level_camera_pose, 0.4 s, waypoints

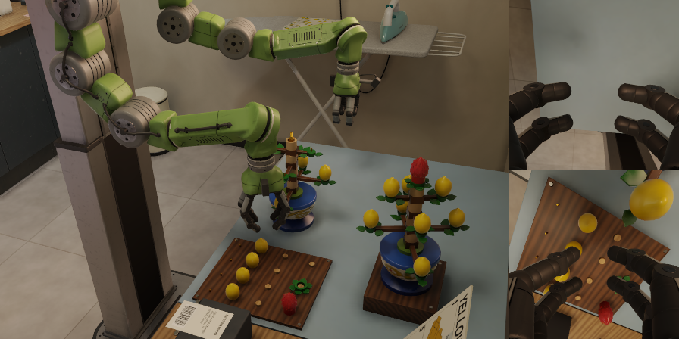R -17 771 1032, 1 100 -1, 99 -1 13, 27, tips 19 -21 147, 18 22 147, -18 22 147, -18 -22 146. L 226 729 1445, 0 100 0, -31 0 -95, 42, tips 18 29 131, 18 -29 131, -18 -29 131, -18 29 131. Base. Camera 899, -3 52 85, 100 5 0
R496693508501600499599499513027t500500500i500500500m500500500r500500500 L557682611500600500469500405042t500500500i500500500m500500500r500500500 B500500500

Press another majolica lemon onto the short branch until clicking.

R487705503500600500600500494028i500501501r500500501 Lt500499500m500499500
